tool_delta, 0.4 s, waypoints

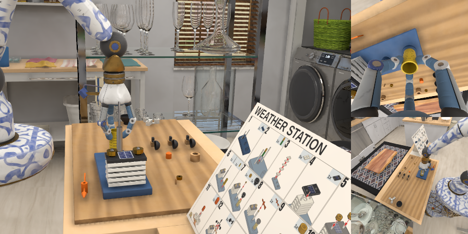R -164 353 1083, 1 100 0, 56 0 83, 30, tips 0 -23 147, 20 12 147, -20 11 146. Base. Camera 1336, 1 27 96, 100 -3 0

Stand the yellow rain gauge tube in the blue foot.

R500500503500500500485t500510496i488492494m511493495 B500500500
